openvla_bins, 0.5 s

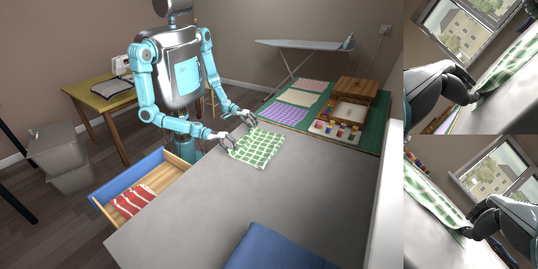R 157 75 989, 61 79 2, 57 -43 -70, 24, tips 15 27 124, 21 66 125, 4 66 125. L 309 -54 1151, 61 79 1, -40 30 87, 21, tips 15 -29 124, 21 -65 126, 4 -65 126. Base. Camera 1461, -7 -81 -58

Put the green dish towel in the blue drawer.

127 127 128 128 128 128 84 128 126 128 128 130 128 128 130 128 127 127 128 128 128 128 84 128 130 128 128 126 128 128 125 128 128 128 128
